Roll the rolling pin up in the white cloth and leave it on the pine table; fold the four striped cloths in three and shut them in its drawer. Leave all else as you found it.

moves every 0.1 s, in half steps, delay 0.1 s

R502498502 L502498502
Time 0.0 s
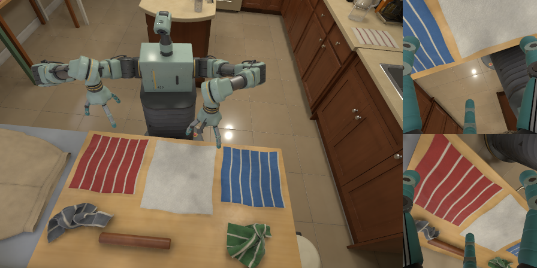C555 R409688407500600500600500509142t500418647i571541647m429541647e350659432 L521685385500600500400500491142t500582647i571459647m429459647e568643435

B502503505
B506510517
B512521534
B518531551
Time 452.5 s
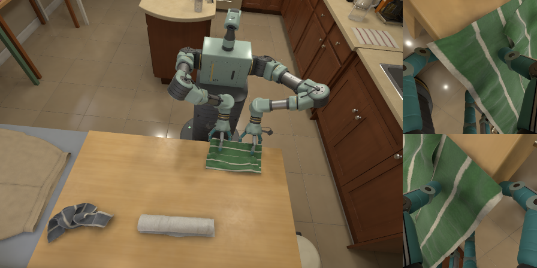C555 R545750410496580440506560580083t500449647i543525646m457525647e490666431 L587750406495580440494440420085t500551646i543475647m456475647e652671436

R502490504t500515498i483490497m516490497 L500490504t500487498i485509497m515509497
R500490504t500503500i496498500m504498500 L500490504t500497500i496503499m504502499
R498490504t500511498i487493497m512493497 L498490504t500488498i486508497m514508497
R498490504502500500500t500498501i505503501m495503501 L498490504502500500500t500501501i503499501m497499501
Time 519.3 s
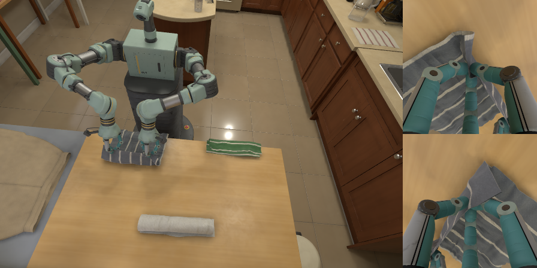C555 R411728383497592461506539592000t500490644i505504643m494505643e357660446 L456728380497592461493461408001t500509644i507496644m492498644e520663434

R503522547486502500500 L505520545488500501500
R501522542486502500500 L505522541488500501500
R502524538488500501500 L506524537490500501500
R502524536490500501500 L504524535490500501500
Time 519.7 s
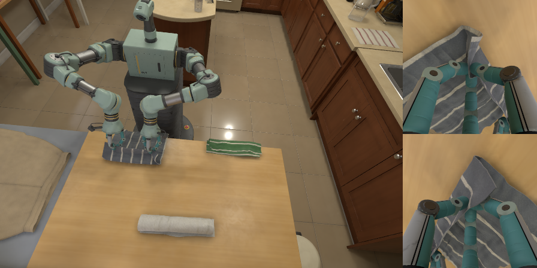C555 R412731389497589454506546588000t500490644i505504643m494505643e354660448 L456731386497589454493454411001t500509644i507496644m492498644e523663435

R502524534 L505524531492500501500
R501524530494502499500 L503524528492500501500
R501526528494502499500 L503526527494498501500
R499528524492502499500 L503526525494498501500
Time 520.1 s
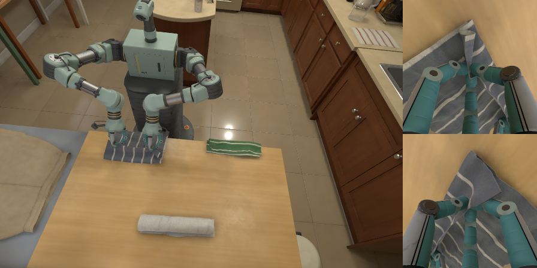C555 R412735394496587450506550586000t500490644i505504643m494505643e353661448 L456735391496586450493450414001t500509644i507496644m492498644e525665435

R500526520 L504524519494498501500
R500520516494500499500 L504520515
R501512512 L503512508496500500500
hold
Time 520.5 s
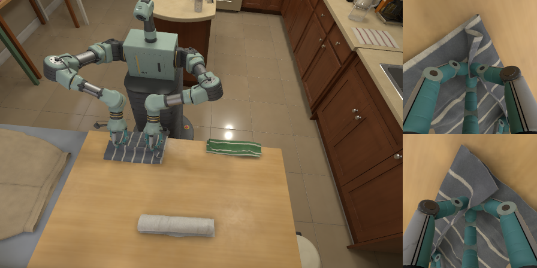C555 R412739396496585447506553585000t500490644i505504643m494505643e352663448 L457739393496585448494448415001t500509644i507496644m492498644e525667434

hold
hold
R497498506496502500500 L502498504494500499500e496496500
R497498508490502501500 L503498508488500501500
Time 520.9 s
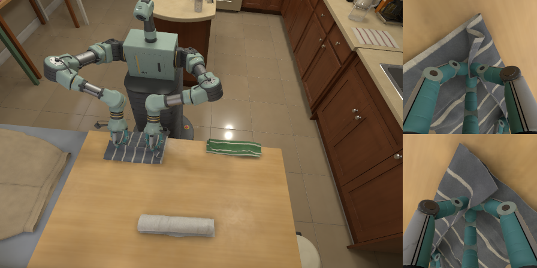C555 R413739397496585447506553584000t500490644i505504643m494505643e352663447 L457739394496585447493447416001t500509644i507496644m492498644e525667434

R499498510482502502500 L502496514478500502500
R499498512476500501500 L502496516470498503500
R501498512474500501500 L502496516470498503500
R499498510478500502500 L502496514473498503500
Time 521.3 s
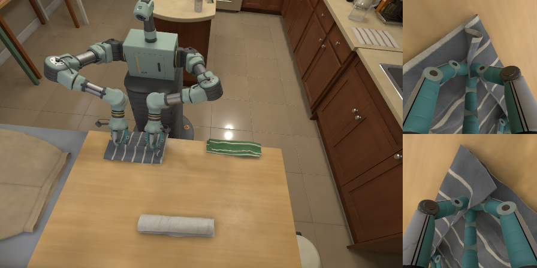C555 R412739397495579439505561579000t500490644i505504643m494505643e353663447 L457739395495578438494438422001t500509644i507496644m492498644e525667434

R499498508
hold
hold
L502498502498500500500
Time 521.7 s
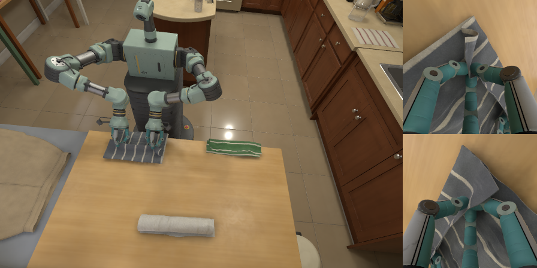C555 R413739398495575434505567574000t500490644i505504643m494505643e354663447 L457738396495572431495431428001t500509644i507496644m492498644e524667434

hold
hold
hold
R500498504502500498500t500516490i481488484m519487484 L502498500502500498500t500485491i479513483m524511482
R500498502504500498500t500504497i494495495m506495495 L502498498506500499500t500497497i493505494m509503493
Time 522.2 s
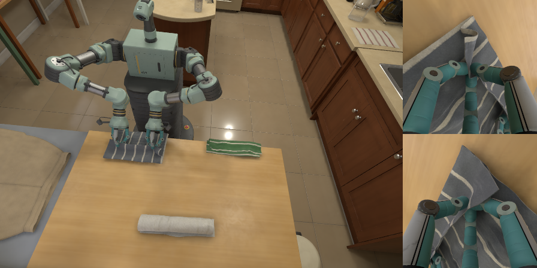C555 R412739398495574434505567574000t500490644i505504643m494505643e354663447 L457738396494572431494431428001t500509644i507496644m492498644e524667434

R498496498510502497500t500490502i510505502m490504502 L503496494512498499500t500513502i510494501m492493501
R498496496514502498500t500485503i516508504m484508504 L501496492518498498500t500518503i516491503m485489502
R499496494518500498500t500484503i519510504m482509504 L501496492520500498500t500519503i518489503m483488503
R501496494518500498500t500491502i511506503m490506503 L499496492522500498500t500509501i511494502m489493502
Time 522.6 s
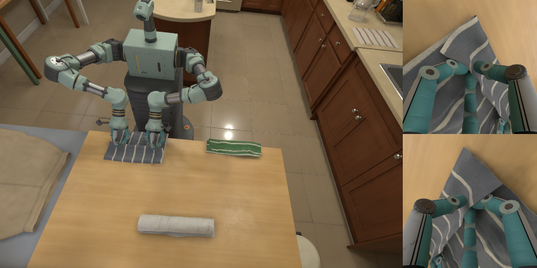C555 R412739397495577437506563577014t500483645i511507644m488507644e353663447 L457738396495575434494434425016t500519645i513493644m487493644e525667434

R499496494518500498500t500498500i504502501m496502501e500496502 L499496492522500498500t500502501m496497501
R501494494519500496500t500501500 L499496492522500498500t500499500
R501494494516500498500 L499496494518500498500
R500494496512500497500 L499494494514500500500e496496500
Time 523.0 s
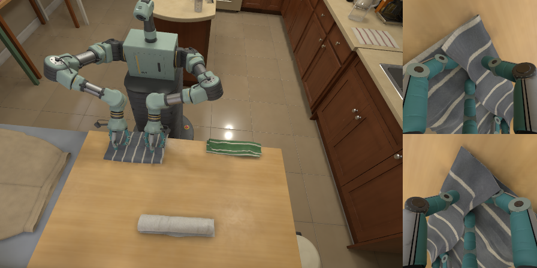C555 R412739396496584446506554584035t500475647i522513647m478513647e353662448 L457739394496584445494445417039t500527647i524487646m476486647e525666434

hold
L498496500506500501500
hold
hold
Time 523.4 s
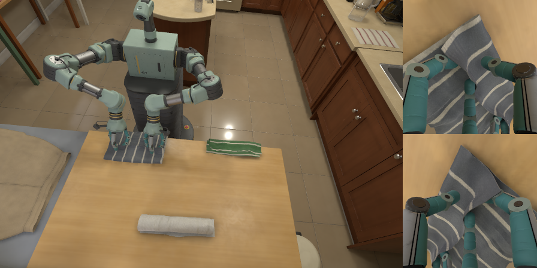C555 R412739396496586450507551586034t500475647i522513647m478513647e352662448 L457738393496586450494450414038t500527646i524487646m476486647e525666434

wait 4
R502498502
hold
hold
R501498506502500500500 L500498504
R501498510504500500500 L501498510502500500500
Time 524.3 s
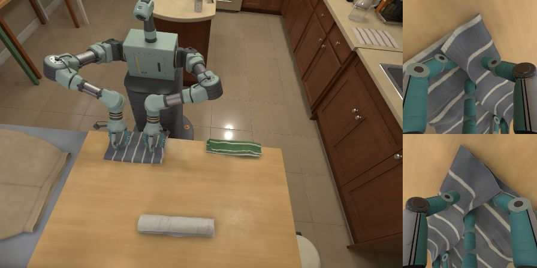C555 R412739396496586450507550586034t500475647i522513647m478513647e353662448 L457738393496587450494450413038t500527646i524487646m476486647e525666434

R502496518506500501500 L500496516504500498500
R501496524508500499500 L502496522508500499500
R503496528508500499500 L501496526508500499500
R503496530510500499500 L503496528510500499500
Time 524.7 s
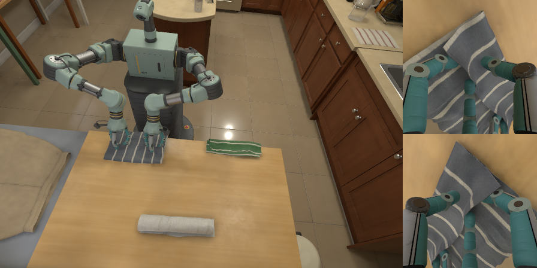C555 R413739399496588453507547588034t500475647i522513647m478513647e352662448 L457738396497588453493453412038t500527646i524487646m476486647e525665435

R502496532510500499500 L503496528510500499500
R502494532510500499500t500496500i504502500m497502500 L503494530510500499500t500505500i504498500m496498500
R504492533t500487500i511506500m490506500 L505492531t500513500i511493500m489494500
R506488533502500500500t500483500i515509500m485509500 L504486533502500500500t500515500i513492500m487493500
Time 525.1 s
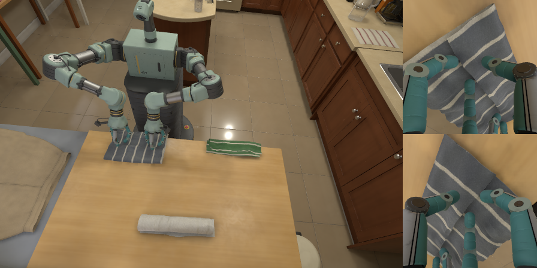C555 R413738404497591458507542590042t500471647i525514647m475514647e352661449 L457738401497591458493458410047t500532646i527485646m473484647e526664435

R510478535496500500500 L508476533496500502500
R514468536492500501500t500499500i502501500m498501500 L510468533492500501500t500502500i502499500m498499500
R514468540488500501500t500496500i505503500m496502500 L510470537488500501500t500507500i506496500m494496500
R511476542488500501500t500488500i511506500m489506500 L507478541488500501500t500514500i513493500m487493500
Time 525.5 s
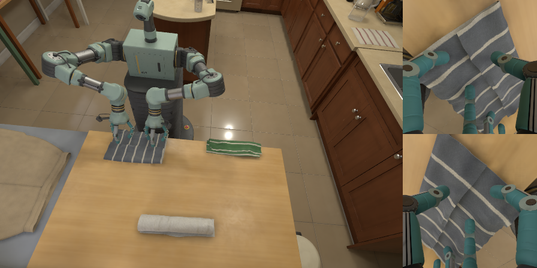C555 R414735408497590456507544589064t500460647i535520647m465520647e352659449 L458735405496590456493456411066t500542646i536479646m464480647e527662436

R507488547488500501500t500484500i514508500m486508500 L507488547488500501500
R504496551488500501500 L504498551488500501500
R505502549490500501500 L505502549490500501500
R503504543492500501500 L503504541492500501500i501499500
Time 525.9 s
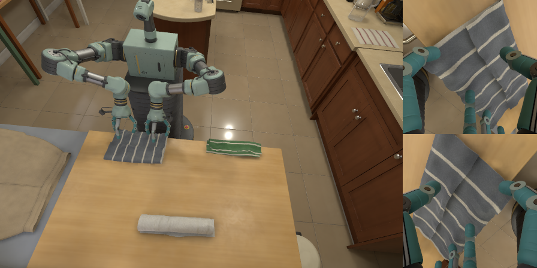C555 R416734416496586449507551586094t500445647i548528647m452527647e353656450 L459733412496586449493449414095t500556646i548472646m452473647e528660437

R503502528 L503502528
hold
L499498506498500500500
hold
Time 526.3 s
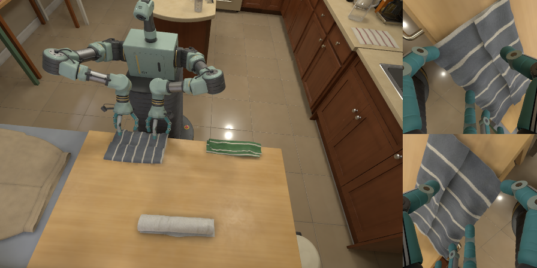C555 R416734419496585447506553585095t500444647i548528647m452528647e354656450 L460734416496585447494447415095t500556646i548472646m452473647e527660437

hold
hold
R503500510e506496499 L503500512
R506504521 L504504523
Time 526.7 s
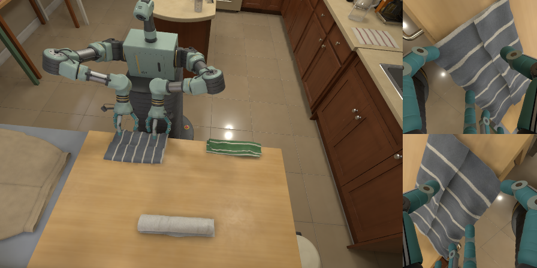C555 R416734419496585447507553585095t500444647i548528647m452528647e354655450 L459734416496585447494447416095t500556646i548472646m452473647e527659437

R509514531 L504512533
R508522535 L506522535
R507532531 L505532531e487516490
R505540525 L503540525
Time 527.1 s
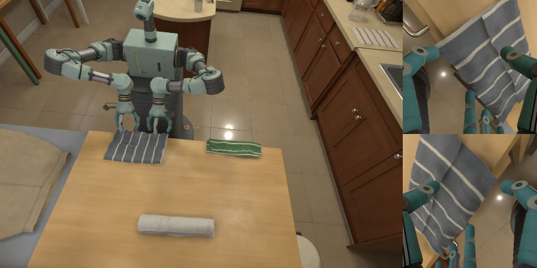C555 R417736423496585447506553585095t500444647i548528647m452528647e356655449 L460736420496585447494447416095t500556646i548472646m452473647e526660437

R502546514498500500500 L500548514
R501550506496500500500 L499550508498500500500
R500548500 L500548500496500500500
R500542496494500501500 L500542496494500499500
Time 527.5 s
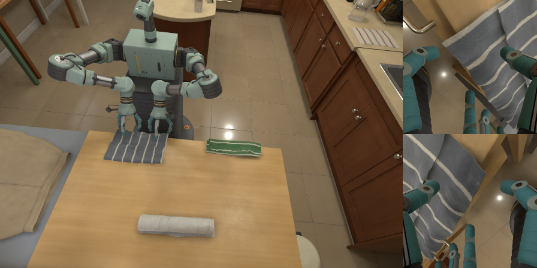C555 R417745425496584446506554584095t500444647i548528647m452528647e360662445 L460745422496584446494446416095t500556646i548472646m452473647e523665434

R497534488490500501500 L499534488490500501500
R498524482488500501500 L498524482488500501500
R497516475488500501500 L499514476488500501500
R497508473490500501500 L497508473490500501500
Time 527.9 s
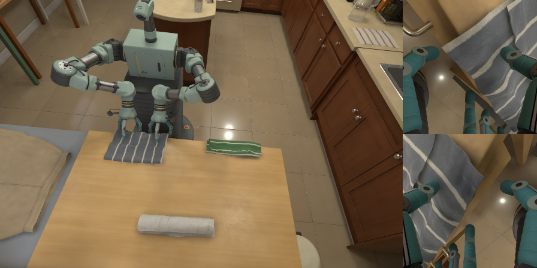C555 R417749423496582443506558582095t500444647i548528647m452528647e361665443 L460749419496582442494442419095t500556646i548472646m452473647e521669432

R497504475492500501500 L499504476492500501500
R498500480494500501500 L498500482494500501500
R499498488 L499498490
hold
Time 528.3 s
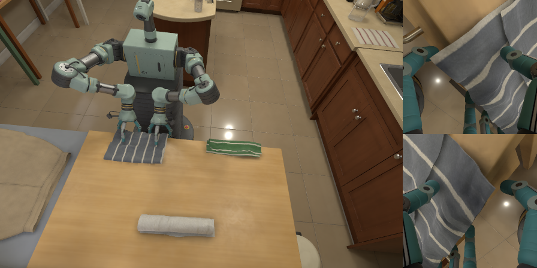C555 R417750418495579439506561579095t500444647i548528647m452528647e361667443 L460750415495579439494439421095t500556646i548472646m452473647e521670432

hold
L500498500
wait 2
R500496502t500503500i498499500m503499500 L500496502t500497500i497502500m502501500
R500492502t500509499i489494499m511494499 L500492504t500491500i489506500m510505500
R500490504t500505500i496498500m504498500e498492502 L499490506t500495500i496502500m504502500
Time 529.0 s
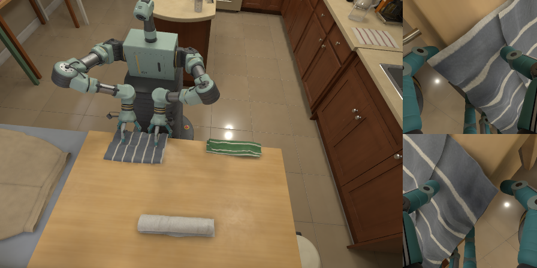C555 R417750418495579439506561579093t500446647i548528647m453527647e361667443 L460750415495579439494439421093t500554646i547473646m452473647e521670432

R502490504502500500500t500503500i496498500m504497500e498490504 L499488506502500500500t500495500i494504500m506503500
R501490506t500512499i486492498m514492498e498490504 L501488506t500487498i484509497m516509497
R501490506t500504500i495497500m505497500 L502490504t500497500i496503500m504502499
R500488504502500500500t500513498i484491497m515491497 L502490504502500500500t500489498i487508497m514508497
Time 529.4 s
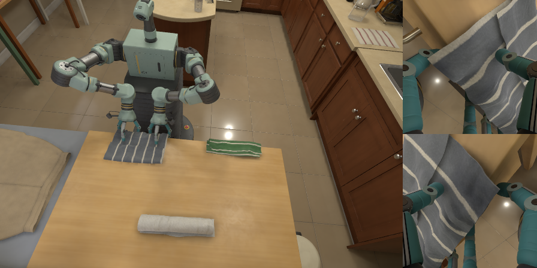C555 R417749418495579439506561579069t500456646i537521646m464521646e362665443 L460749415495579439494439421066t500543646i535480646m465480646e522670432

R500488504t500500501i502501501m497501501 L500490504t500501501i504498501m497498501
R500490504502500498500 L499490506502500498500e502490500
R499490506t500499501i504502501m496502501 L499488506t500502501i502499501m498499501e498488502
R499490506502500498500 L499488506502500498500t500499501i501500501m499500501e500488502
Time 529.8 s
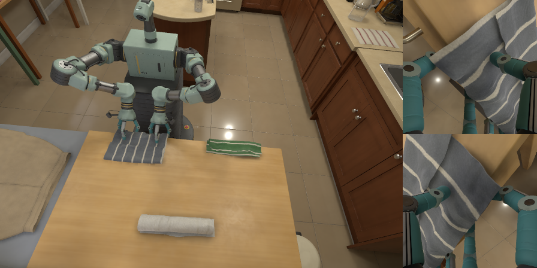C555 R417748419495580440506560580065t500459647i535520647m465520646e361664444 L460748416496580440494440420066t500542646i535480646m465479646e522668433

R501490506502500500500t500504500i497498500m503499500 L499490506502500500500t500496500i497502500m503502500
R502488504502500500500t500506499i492495499m508496499 L500488504i496503499m504503499
R502488504502500500500t500503500i498499500m502499500 L502490504502500500500t500489497i486508496m514508496
R500490504t500504499i496498499m504498499 L502490504502500500500t500498500i499500500m501501500
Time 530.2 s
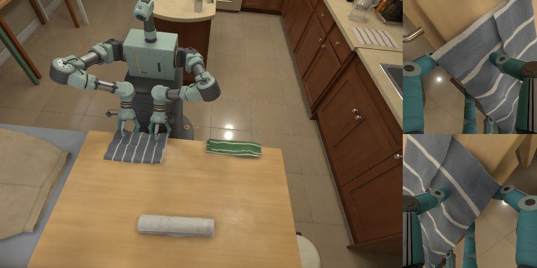C555 R417747419496581441506559580059t500462647i532519646m467519646e360663444 L460746416496581441494441420061t500539647i533481646m467481646e522667433

R499490506502500500500t500511498i488493497m512493497 L499490506t500492498i492505498m508505498
R499490506t500501500i499499500m501499500 L499488506502500500500t500486496i484509494m516509494
R501488506502500500500t500508498i490494497m509494497 L499488506t500482495i480512492m521512492
R502488504t500500501i501501502m499500502 L499488506502500500500t500503502i503498503m497498503
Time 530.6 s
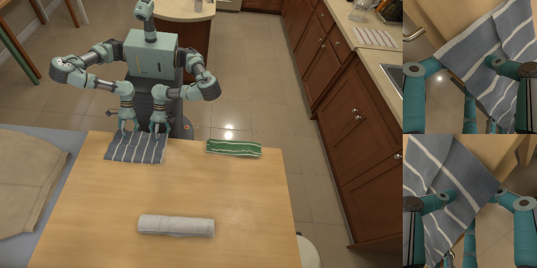C555 R417745420496581442506558581043t500469646i525514645m475515645e360662445 L460745417496581442494442419030t500525643i519489642m481489642e523666434

R502488504502500500500t500505499i494497499m506497499 L500488504502500500500t500505503i505498504m495498504
R500490504t500499501i501501502m498501502 L500490502t500499501i499502501m501502501
R500490504502500500500t500502500i497498500m503499500 L502490504502500498500t500487496i486509494m514509493
R499490506t500509497i488493495m512493495 L502490504502500498500t500481492i478513488m522513487
